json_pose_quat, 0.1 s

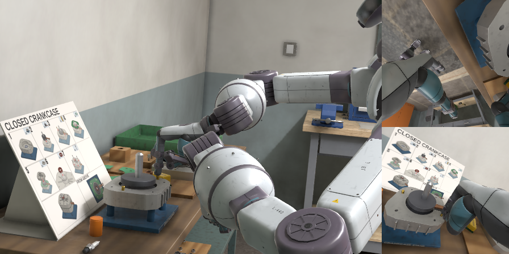R 692 1 976, 34 4 -94, 92 -21 33, 0, tips 29 54 100, 26 60 154, 8 54 93. L 515 40 935, -5 -99 -16, 17 -17 97, 119, tips 21 14 152, 30 -130 154, 6 -130 154. Base. Camera 272 1553 1380, 21 -96 -17, -97 -23 7
{"right": {"position": [0.692, 0.001, 0.976], "rotation": [0.093, 0.764, 0.621, 0.147], "gripper": 0.000, "thumb": [0.029, 0.054, 0.100], "index": [0.026, 0.060, 0.154], "middle": [0.008, 0.054, 0.093]}, "left": {"position": [0.515, 0.040, 0.935], "rotation": [0.643, 0.761, 0.048, -0.073], "gripper": 0.119, "thumb": [0.021, 0.014, 0.152], "index": [0.030, -0.130, 0.154], "middle": [0.006, -0.130, 0.154]}, "base": [0.000, 0.000, 0.000]}

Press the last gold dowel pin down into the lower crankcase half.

{"right": {"position": [0.693, 0.001, 0.963], "rotation": [0.093, 0.765, 0.622, 0.141], "thumb": [0.030, 0.054, 0.100], "index": [0.025, 0.062, 0.154]}, "left": {"position": [0.517, 0.040, 0.934], "rotation": [0.643, 0.760, 0.049, -0.074], "thumb": [0.021, 0.013, 0.152]}}
